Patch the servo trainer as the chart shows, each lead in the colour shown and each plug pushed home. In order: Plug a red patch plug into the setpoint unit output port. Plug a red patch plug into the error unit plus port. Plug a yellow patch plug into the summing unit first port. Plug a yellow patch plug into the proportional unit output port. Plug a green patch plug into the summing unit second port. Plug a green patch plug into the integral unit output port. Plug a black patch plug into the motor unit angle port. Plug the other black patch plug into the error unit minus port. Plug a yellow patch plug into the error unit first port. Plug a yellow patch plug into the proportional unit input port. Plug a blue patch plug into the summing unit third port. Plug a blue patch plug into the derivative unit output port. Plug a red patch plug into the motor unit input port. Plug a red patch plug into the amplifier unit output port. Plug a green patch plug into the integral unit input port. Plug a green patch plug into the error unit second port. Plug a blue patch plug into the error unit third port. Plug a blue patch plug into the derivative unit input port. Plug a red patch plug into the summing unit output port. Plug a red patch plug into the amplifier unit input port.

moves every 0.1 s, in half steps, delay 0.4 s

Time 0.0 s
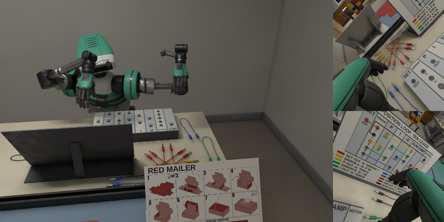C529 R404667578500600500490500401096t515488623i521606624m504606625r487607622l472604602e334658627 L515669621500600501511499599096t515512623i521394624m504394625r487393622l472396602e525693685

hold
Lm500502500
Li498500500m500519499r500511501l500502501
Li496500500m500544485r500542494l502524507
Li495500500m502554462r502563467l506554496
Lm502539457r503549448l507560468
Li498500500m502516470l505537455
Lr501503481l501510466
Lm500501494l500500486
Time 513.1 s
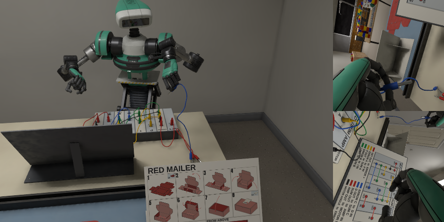C529 R382663590473557423594499466018t517524606i517570608m507544574r490540566l478539560e338675697 L511641553547586481537500593002t517466606i520443608m506455563r490457556l478458551e540639645

R600484499496468499500 L492442512488526486500t501492496
R599486497496468499500 L484422517490522490500
R598488496496466499500 L477406525490518490500i500508496
R596488494493464499500e551502455 L473400529491516492500
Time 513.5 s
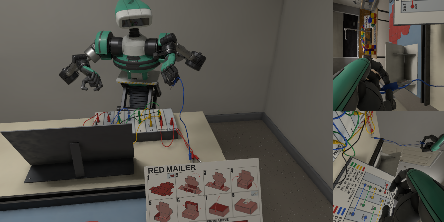C529 R404659590489555417599498486018t517524606i517570608m507544574r490540566l478539560e345676687 L512633553553576463557500582002t517466606i520443608m506455563r490457556l478458551e543637647

R575490496494472497500 L477420525493514493500
R537496499499486499500 L488460513
Lt501491495
Lt501492496
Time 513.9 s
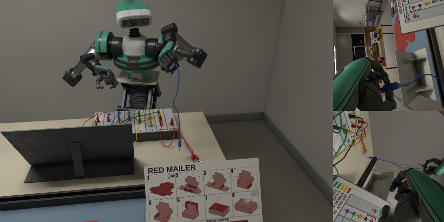C529 R426656589509553416600497509018t517524606i517570608m507544574r490540566l478539560e353676677 L509617555552568448570500571002t517466606i519443608m506455563r490457556l478458551e544632648

hold
hold
hold
hold
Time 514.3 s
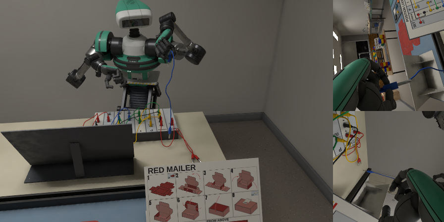C529 R437655588521551417597497522018t517524606i517570608m507544574r490540566l478539560e359676673 L505606558551565443575500567002t517466606i518443608m506455563r490457556l478458551e542628647

hold
R535498498497486500500 L486460515496508496500
R571496492494470500500 L473420529491516492500
R583494491493464499500 L464408538488520492500t501491495i502509495
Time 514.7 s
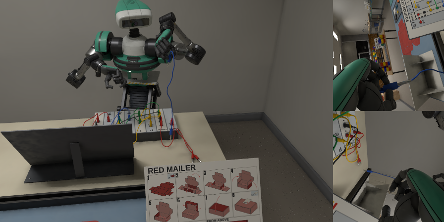C529 R436655588521551417597497522018t517524606i517570608m507544574r490540566l478539560e359676673 L505606558551565443574500567002t517466606i518443608m506455563r490457556l478458551e542628647

R578498491496464499500 L464418538488520492500t500492496i501508496e490464505
R572502488496464499500 L464432538487522490500
R566502485493464499500 L464442538486522492500
R560510486493464499500e544478465 L464462538487520493500
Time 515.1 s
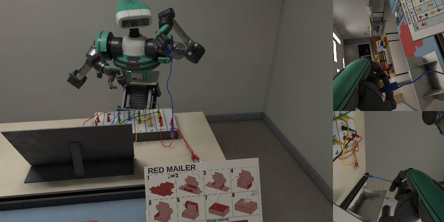C529 R444655588529550418595498532018t517524606i517570608m507544574r490540566l478539560e363675669 L502598561549561438578500562002t517466606i518443608m506455563r490457556l478458551e540624646

R553508484496464499500e540470466 L466470536487520493500
R539508485497472500500 L471482528489516495500
R528502491496480499500 L481486520491512497500
R514502497 L490494513
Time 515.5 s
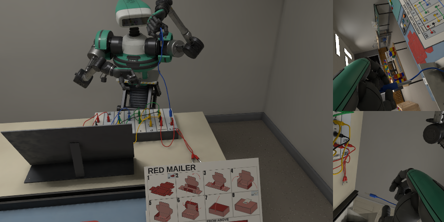C529 R460655586550547427583499556018t517524606i517570608m507544574r490540566l478539560e375671663 L494583568542552426587500550002t517466606i518443608m506455563r490457556l478458551e538618647

R504500501500496500500 L497498506499502499500
L499500501
hold
L500500500
